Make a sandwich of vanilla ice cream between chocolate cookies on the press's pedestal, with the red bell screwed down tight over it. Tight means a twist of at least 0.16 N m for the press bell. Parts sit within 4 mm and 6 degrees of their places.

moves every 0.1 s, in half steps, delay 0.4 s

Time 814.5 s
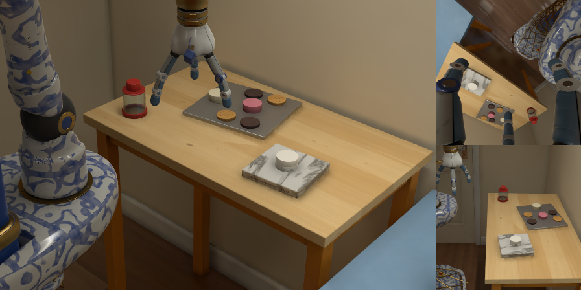C531 R491664582501600500415500552142t500418647i571541647m429541647e411597564

hold
B503501498
B511502492
B520503485
B529505479
B536506473
B540507470
B542507469
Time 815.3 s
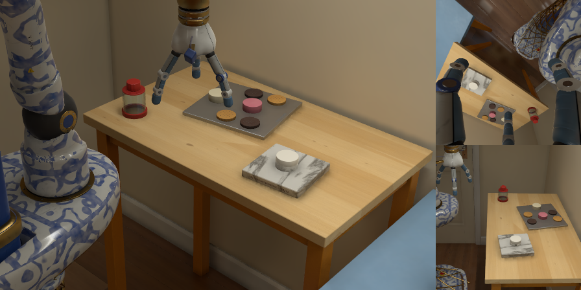C531 R492663583501600500416500554142t500418647i571541647m429541647e412597566

B540507471
B536506474
B529505478
B520504485
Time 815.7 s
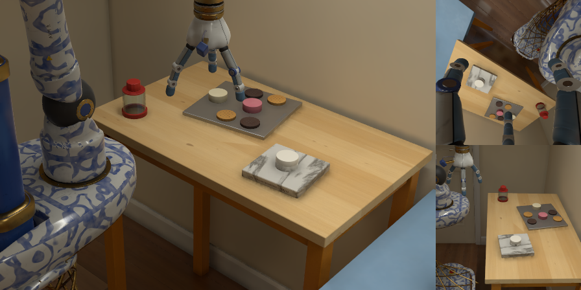C531 R500664592501600500420500561142t500418647i571541647m429541647e418597580

B511502493
hold
hold
hold
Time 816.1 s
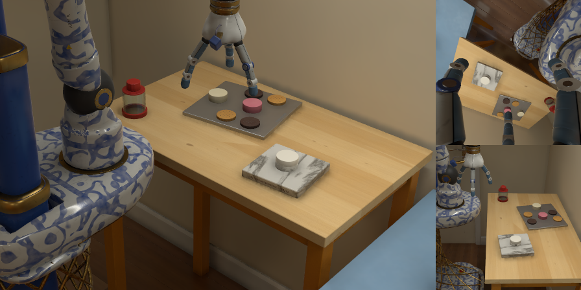C531 R506664598501600500425500566142t500418647i571541647m429541647e425597594

hold
hold
hold
hold
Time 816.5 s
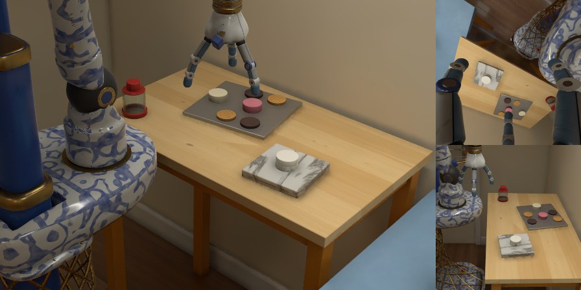C531 R508663599501600500426500567142t500418647i571541647m429541647e426597596

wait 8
R503508513500496500500t500504500i497498500m503498500
R507516530499494502500t500509500i492495500m508495500
R511526548499492502500t500512500i490494500m510494500
R514536561500490500500t500510500i491495500m509495500
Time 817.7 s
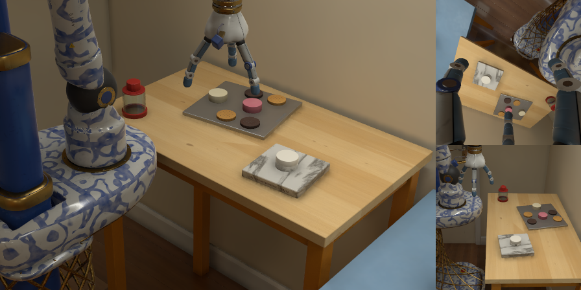C531 R508664599501600500426500567142t500418647i571541647m429541647e426597596

R517542573503490499500t500507500i491495500m509495500
R518546583503490499500t500505500i491495500m509495500
R519548586500490500500t500505500i491495500m509495500
R518548588500490500500t500506500i491495500m509495500
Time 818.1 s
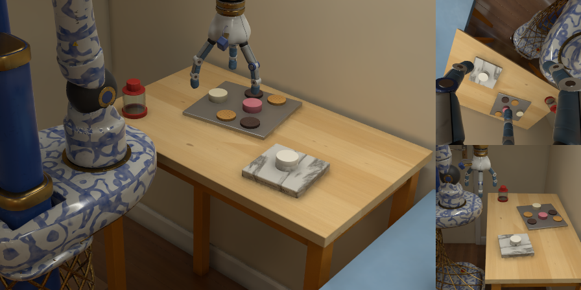C531 R510668607500600499422500563126t500429647i562535647m438535647e429597598

R519548586501490498500t500507500i491495500m509495500
R519550586503488499500t500508500i491495500m509495500
R521550587503488499500t500508500i490494499m510494499
R520548589501488498500t500508499i490494495m510494495
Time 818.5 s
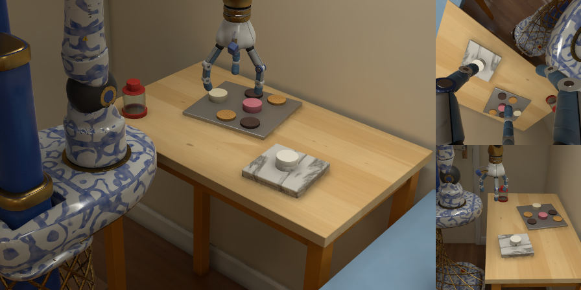C531 R514679626499600499418500557106t500436647i551530647m449530647e437596606

R518548588501488498500t500508499i496498499m504498499
R521548587504488497500t500508500i496498496m504498496
R521550587504488497500t500510495
R519550586503488499500t500503500i494496498m506496498
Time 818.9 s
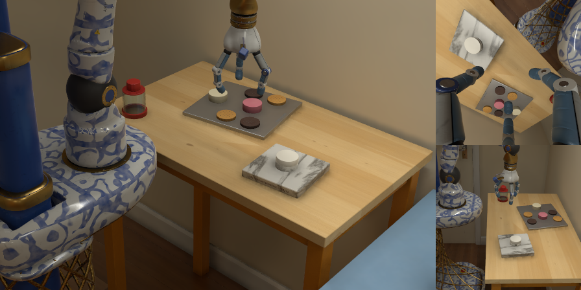C531 R518688643499600499413499550086t500445647i542524647m458524647e446596620

R519552586503488499500t500514498i483490493m517490493
R519556582501490498500t500503500i498499500m502499500
R518564570501490498500t500512496i491495497m509495497
R514570556503490499500t500496498i509506502m491506502
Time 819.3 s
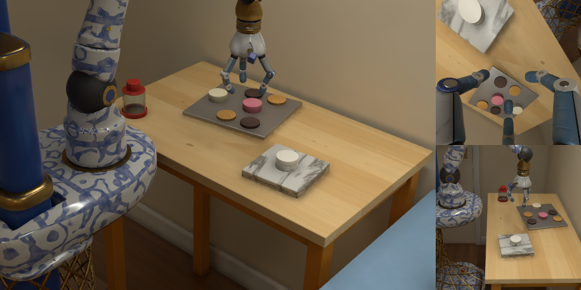C531 R523701664499600499409500541066t500457644i534520642m466520642e455601635

R509566536503492499500t500499500i501501499m499501499e524534541
R505558521503492499500t500494499i509505501m491505501
R502544510i505503501m495503501
R501532503501496498500
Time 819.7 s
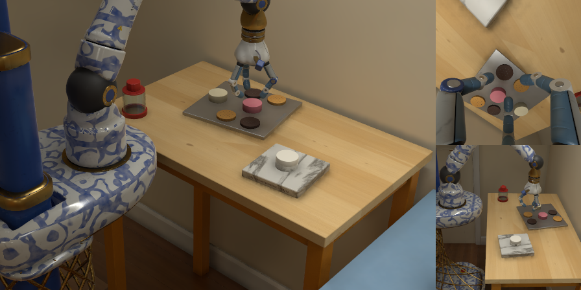C531 R526715681499600499406500533046t500466643i525515640m475515640e463609649

R501516498
hold
hold
hold
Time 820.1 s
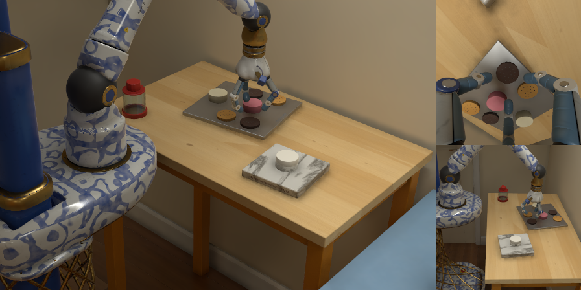C531 R527726685499600500404499528061t500461641i533519641m467519641e468616656

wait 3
R500512500
R503524499
R503530499
R501532498
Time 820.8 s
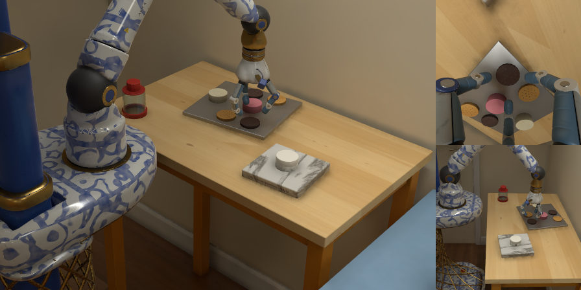C531 R528728685500600500404500528063t500460641i534520641m466520641e469616657

R501528498
R500522500t500502498i498499497m502498497
R500516500t500503499i498499500m502499500
R500510500t500506499i495497499m505497499
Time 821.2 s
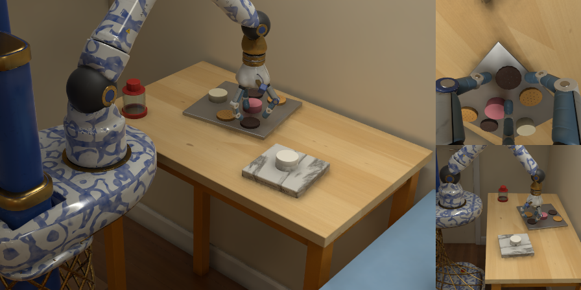C531 R528731685500600500404500527063t500460641i534520641m466520641e471618658

R500508500t500503497i497498495m503498495
R498510499t500503497i500500499m500500499
Rt500501500i498498499m502499499
Rt500502501i496497500m504498500
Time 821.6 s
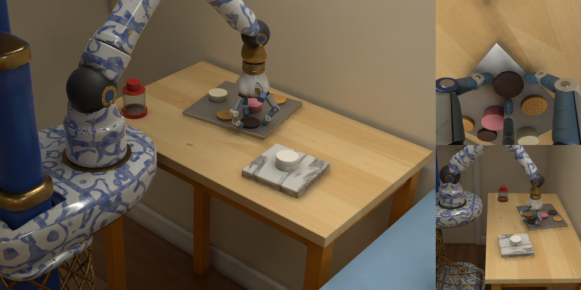C531 R528737685500600500404500528059t500462640i532519640m468519640e473621659

hold
R498506499t500504498i495498497m505497497
hold
hold
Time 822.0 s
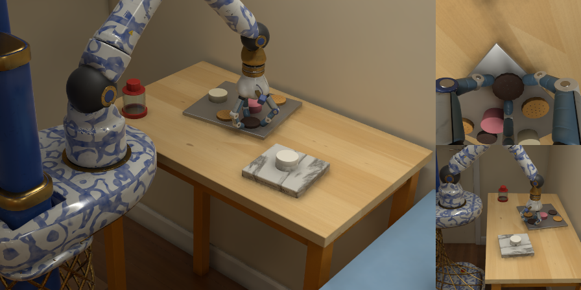C531 R528739685500600500404500528053t500466637i530517638m470517638e473621660

Ri496498498
hold
hold
R497490501
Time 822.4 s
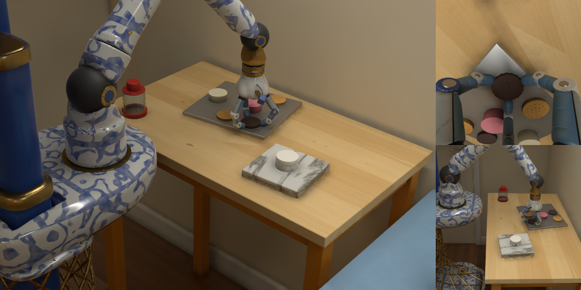C531 R528739685500600500404501528050t500466637i528516637m472516637e473621660

R498474499
R501452498
R504436493e476472481
R509424478m504497499e476468472
R516422459e481466461
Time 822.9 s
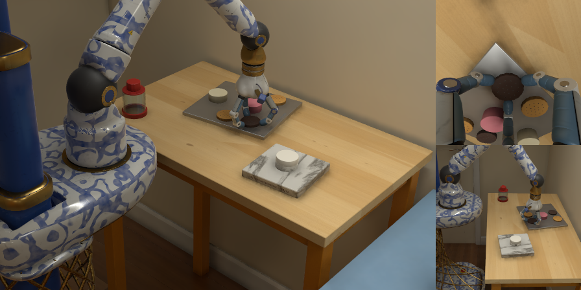C531 R528737685500600500404500527050t500466637i528516637m472516637e473621659

R524440436e492472458
R530464419e505480460
R534484410500500500500e515488463
R535496405e519494467
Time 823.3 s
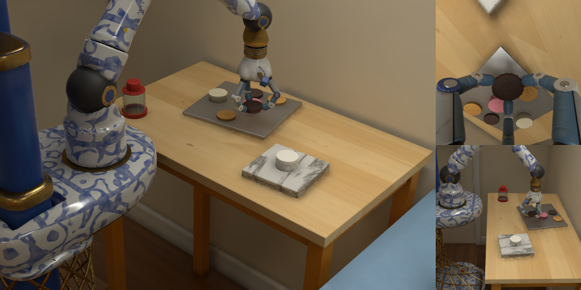C531 R529722681500600500404500528051t500466637i528516637m471516637e469615654

R535500405e523498469
R534502407e523500472
R533502409e525502472
R530502414
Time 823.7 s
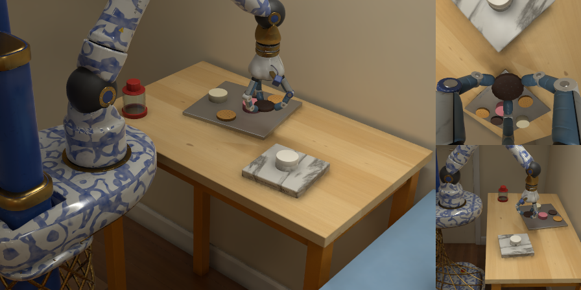C531 R536716663500600500404500528051t500466637i528516637m471516637e469610645

R525502428500500500500e523504467
R521500441t500504499i497497499e522502462
R517500457e515500465
R511500470e511500479
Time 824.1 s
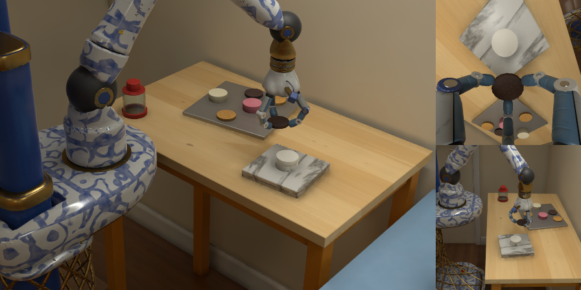C531 R543716642500600500404500527051t500466637i528516637m471516637e474610638

R505500485e505500491
hold
hold
hold
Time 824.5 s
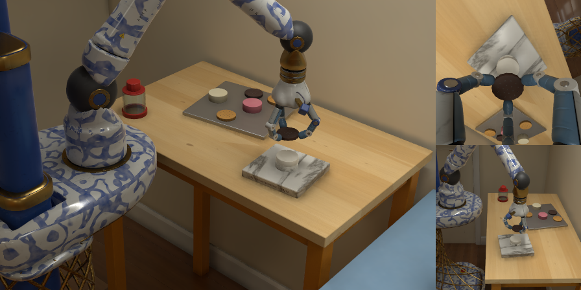C531 R548716630500600500404500527050t500466637i529516637m471516637e479610631

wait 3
R499510497
R498524495
R500536496e517510488
R501540498e522512482
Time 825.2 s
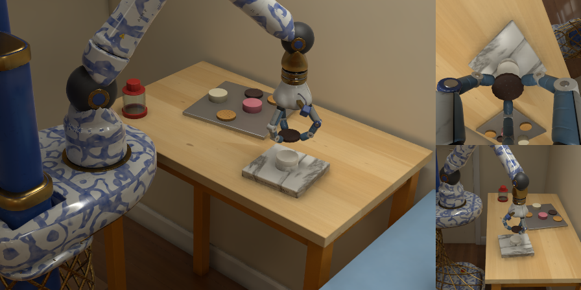C531 R548716629500600500404500527050t500466637i529516637m471516637e479610630

R501536498e520510483
R500530500e516508486
R498522499e513506488
R499514502e507504490
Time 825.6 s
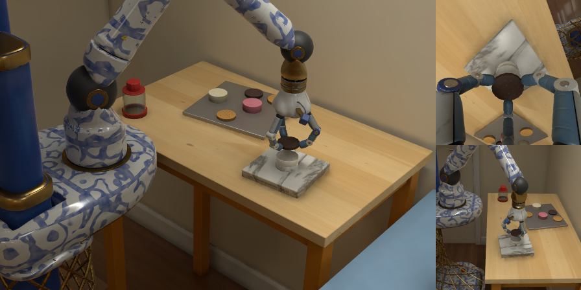C531 R548722628500600500404500528050t500466637i529516637m471516637e482611629

R500506500
hold
hold
Rt500504498i498499499m502498499
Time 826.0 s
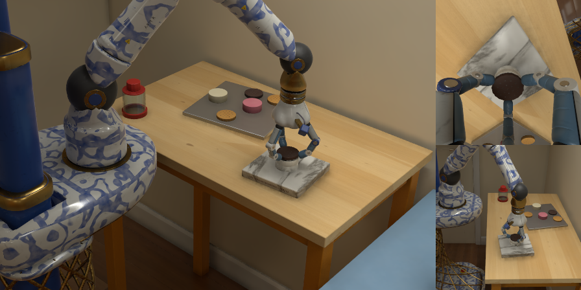C531 R548728628500600500404500528050t500466637i529516637m471516637e485614625

R500498500t500501500i499500500m501499500
R500494500t500499501i500500501m500500501
R500490500i501500502m499501502
R500478500t500498503i502500503m499501503
R499464502t500498503i502501504m498501504
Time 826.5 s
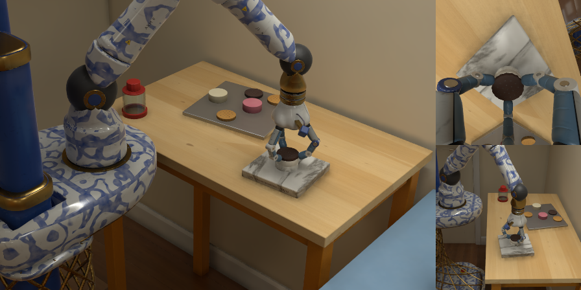C531 R548729628500600500404500528050t500466637i529516637m471516637e486614625

R495448511t500496504i502501503
R490438524t500497502i502502501m498501501
R475460554m498501500
R463488582i502502500m498502500
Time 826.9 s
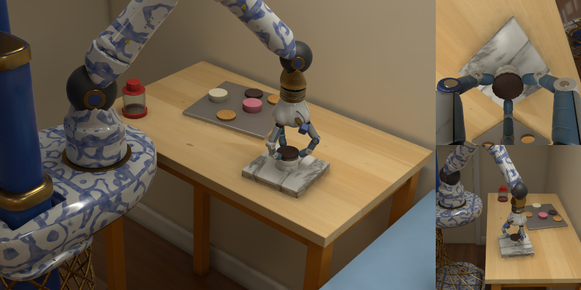C531 R548726628500600500404500528054t500465639i530517639m470517639e484613624

R457502593t500500499
R457504595m499501500
R457504595
R457506595
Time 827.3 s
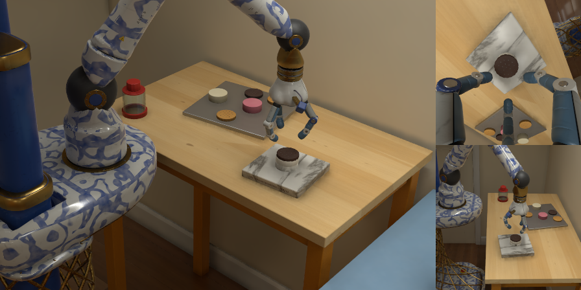C531 R545715635501600500404500528060t500461642i533519641m468518642e477608625

R457506595
R457506595
R457504595
R457504595
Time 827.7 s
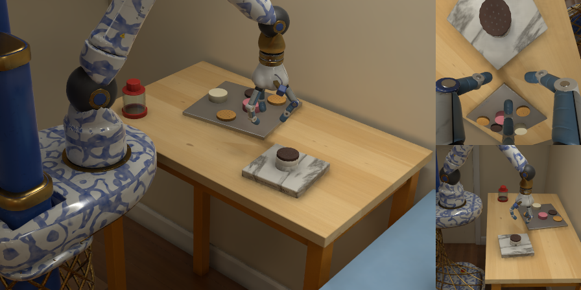C531 R535716656500600500404500528062t500461641i534520641m466520642e473607632

R457506595500500500500e487514547
R457506595
R456506596
R457506593
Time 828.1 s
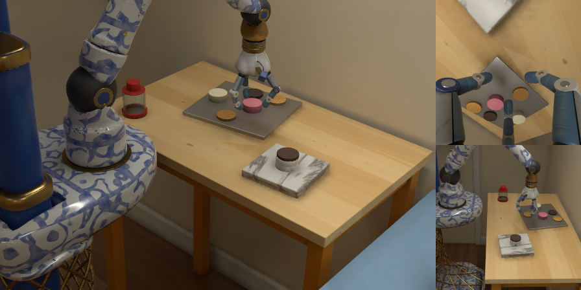C531 R527717675500600500404500528062t500461641i534520641m466520642e470608640

R458506591
R460510587
R469520570
R476528551
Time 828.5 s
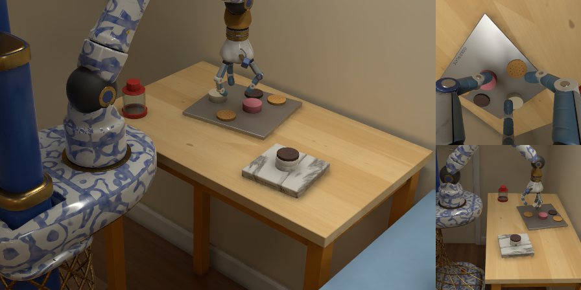C531 R517719696500600499404500528062t500461641i534520641m466520642e468612651

R486530529
R495526511
R499516502
hold
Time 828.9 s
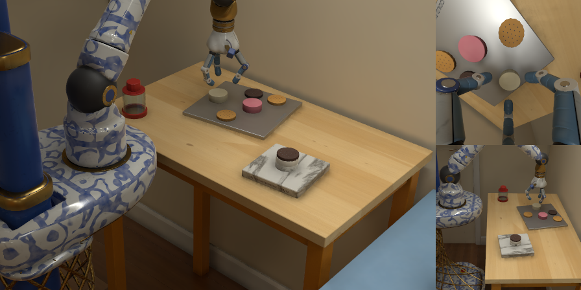C531 R508722717500600499404500528062t500461641i534520641m466520642e467618661

hold
hold
hold
hold
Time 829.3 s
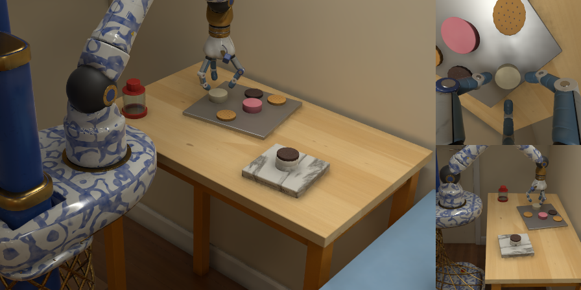C531 R506727721500600500404500528062t500461641i534520641m466520642e467621664

hold
R503510499
R504522500
R503528499
R500532500
R500526500
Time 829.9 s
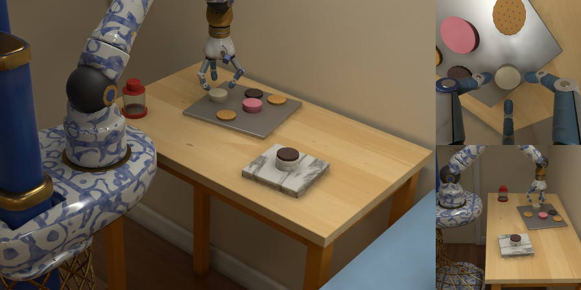C531 R506727721500600500404500528062t500461641i534520641m466520642e467621664

R500520500t500501498i498499497m502499497
R500514500t500502499i498499500m502499500
R500510500t500505499i494497499m505497499
R500506500t500502497i497498495m503498495
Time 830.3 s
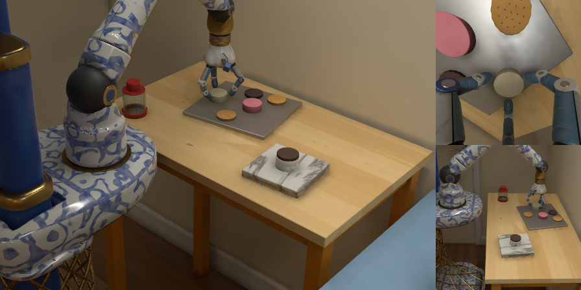C531 R506733721500600500404500528062t500461641i534520641m466520642e469624666

R501504498t500503495
Rt500501499i501500500m500500501
R498502499t500502502i497499502m503499502
Ri496498502m504498502
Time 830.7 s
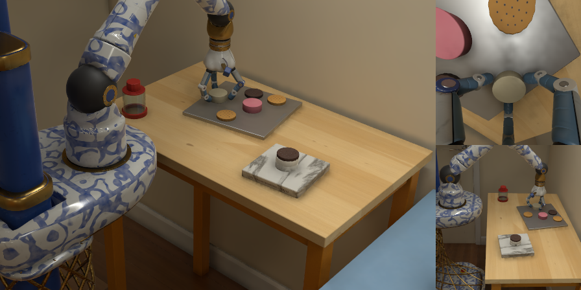C531 R506737721500600500404500528055t500464640i531518640m469518640e470625667

R500500500t500504498i494497497m506497497
hold
hold
R500484500i496498498m504498498e489494499
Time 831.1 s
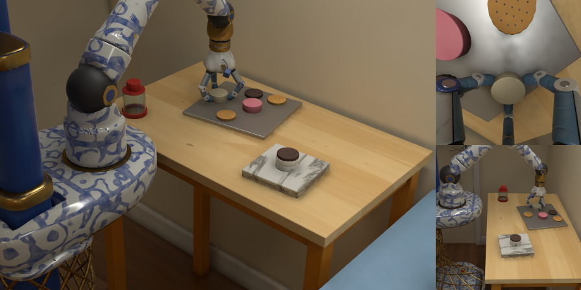C531 R506737721500600500404500528052t500466639i530517639m471517639e470626667

R501468498
R501448494
R507432486
R516428463500502500500
R528436440500504500500
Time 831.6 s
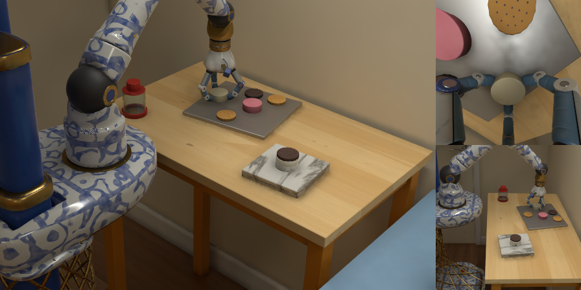C531 R506736721500600500404500527051t500466637i529516637m471516638e469625667

R537456422499506502500
R541480411499508502500
R543494405500510500500
R544498404498510499500
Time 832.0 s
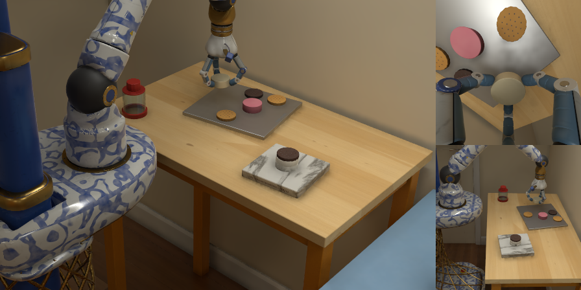C531 R508723717500600500404500528051t500466637i529516637m471516638e466618661

R543500405497510501500
R542500405497512501500
R543500403500512500500
R543500405500512500500
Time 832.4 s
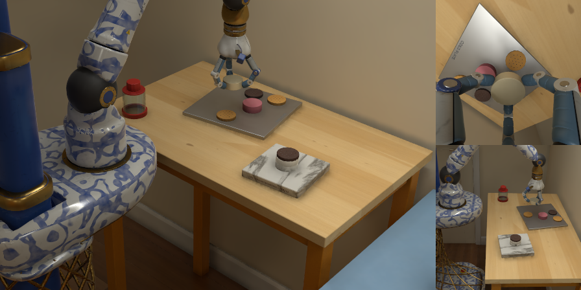C531 R517717698500600501406500534051t500466637i529516637m471516638e467611649

R543502405497512501500e512496477
R543502405498512499500
R543500405500512500500
R544500404500512500500
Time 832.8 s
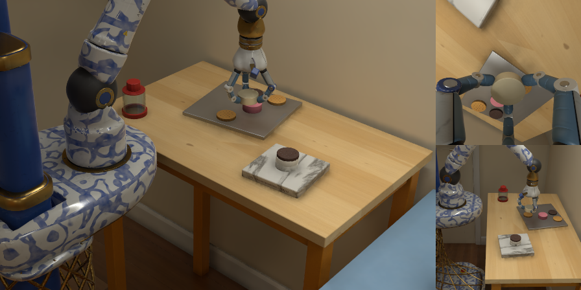C531 R525717679500600500409500541051t500467637i529516637m471516638e470608640

R543500407498510499500
R539500414498510499500
R534500425498510499500
R529500438500508500500
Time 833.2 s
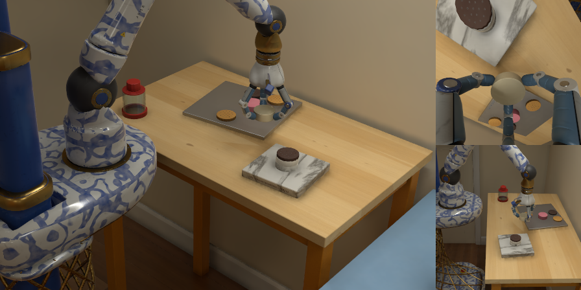C531 R535717658500600501413500549051t500467637i529516637m471516638e473608634

R523500455500506500500
R515500470
R505500485498502499500
R500500496i497497499m503497498
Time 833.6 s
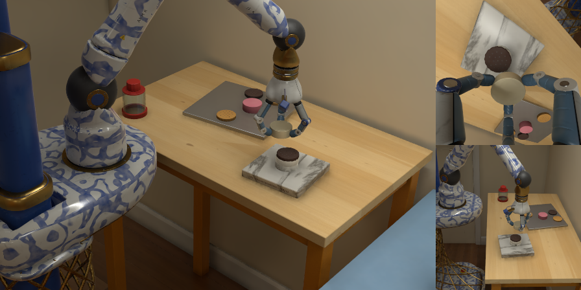C531 R544718638500600500417500556051t500467637i529516637m471516638e478609628

hold
hold
hold
hold
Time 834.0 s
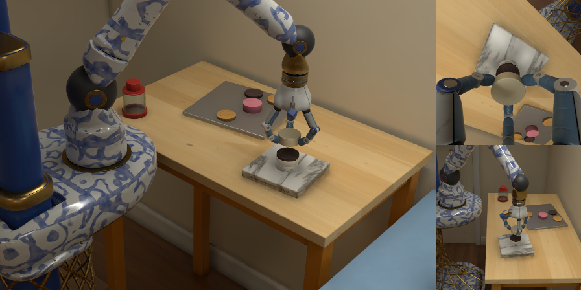C531 R548718628500600500419500559051t500467637i529516637m471516638e481610625

hold
R500512500
R500524500
R500530500
R500528500
